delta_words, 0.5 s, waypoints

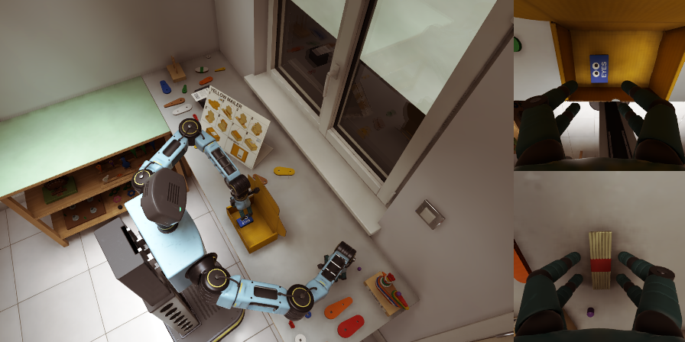R 336 1420 433, -1 100 0, -26 0 97, 50, tips 18 -33 131, 19 33 131, -19 33 131, -19 -33 131. L -70 1312 674, 0 100 0, 49 0 -87, 58, tips 19 37 131, 19 -37 131, -19 -37 131, -19 37 131. Base. Camera 2197, 0 83 56, 100 0 0

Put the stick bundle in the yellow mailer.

R down 12 away 1 tipaway 0 open 1t500500500i500500500m500500500r500499500 L right 0 open 1t500501500i500500500m500500500r500500500 B500500500
